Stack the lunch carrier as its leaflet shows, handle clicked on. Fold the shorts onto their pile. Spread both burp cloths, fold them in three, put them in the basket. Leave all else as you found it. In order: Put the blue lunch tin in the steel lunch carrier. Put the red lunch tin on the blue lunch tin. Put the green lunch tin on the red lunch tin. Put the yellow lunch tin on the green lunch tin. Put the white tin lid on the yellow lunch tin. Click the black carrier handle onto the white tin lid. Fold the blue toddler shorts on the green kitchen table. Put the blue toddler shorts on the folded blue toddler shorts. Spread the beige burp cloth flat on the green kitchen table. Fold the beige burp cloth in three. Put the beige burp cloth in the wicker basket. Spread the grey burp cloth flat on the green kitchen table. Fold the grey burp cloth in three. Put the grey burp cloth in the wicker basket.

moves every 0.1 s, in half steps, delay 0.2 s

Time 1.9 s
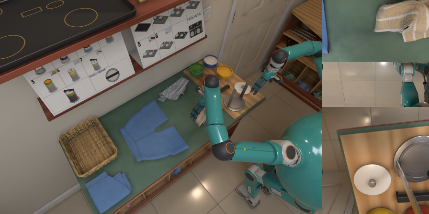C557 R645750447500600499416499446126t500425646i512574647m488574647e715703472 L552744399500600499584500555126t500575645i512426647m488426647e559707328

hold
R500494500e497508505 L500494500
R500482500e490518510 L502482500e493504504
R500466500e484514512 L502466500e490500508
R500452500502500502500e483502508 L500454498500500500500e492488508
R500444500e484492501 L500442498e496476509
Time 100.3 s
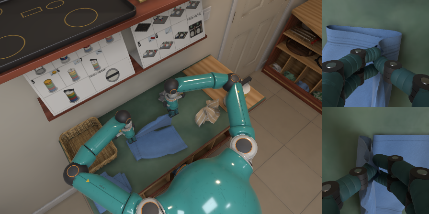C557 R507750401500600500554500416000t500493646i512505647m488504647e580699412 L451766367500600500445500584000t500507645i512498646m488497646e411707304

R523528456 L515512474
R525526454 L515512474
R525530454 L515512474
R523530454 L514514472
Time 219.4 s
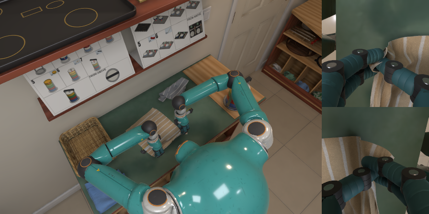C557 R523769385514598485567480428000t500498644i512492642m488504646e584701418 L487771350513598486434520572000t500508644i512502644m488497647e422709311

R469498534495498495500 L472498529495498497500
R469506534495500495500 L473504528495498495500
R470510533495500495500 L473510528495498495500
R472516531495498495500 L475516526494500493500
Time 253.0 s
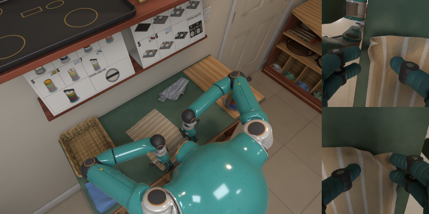C557 R532780374503600497569496428035t500473645i512525646m488525646e588701418 L498780337510599490431514571035t500527645i512475646m488475646e425713313

hold
R500500500500500500500
L498500500
R500502498 L498502500
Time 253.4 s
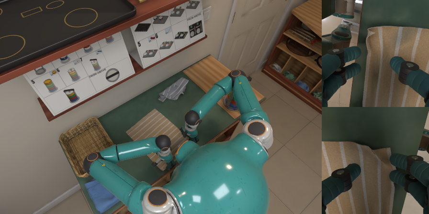C557 R532778374500600500570500428035t500473645i512525646m488525646e588700418 L499778338505600495431507572035t500527645i512475646m488475646e426712316

R502510489500502500500 L497512495502500502500
R504520481 L495522489503502503500
R503524477500502500500 L495526489503502503500
R502526481 L496526493502502502500
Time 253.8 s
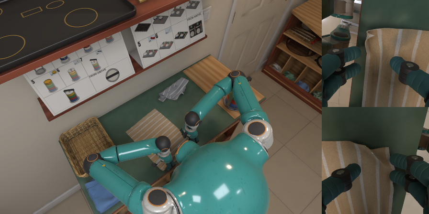C557 R532780372500600500569500427035t500473645i512525646m488525646e587703418 L498780337503600496431505572035t500527645i512475646m488475646e426713315

R502530489 L500528498
R501528496 L498526500
R500518500 L500516500
L500504500
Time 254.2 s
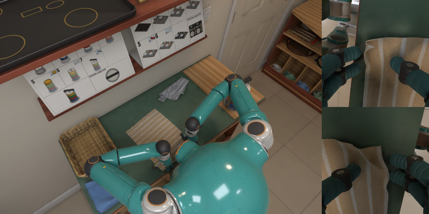C557 R533786369500600500568500427035t500473645i512525646m488525646e586708417 L498786336503600497432504573035t500527645i512475646m488475646e426717314

L500502500500500500500
hold
Rt500504500i500497500m500497500 Lt500497500i500504500m500504500
Ri500496500m500496500 Lt500496500m500505500
Rt500504500i500496500 Li500505500
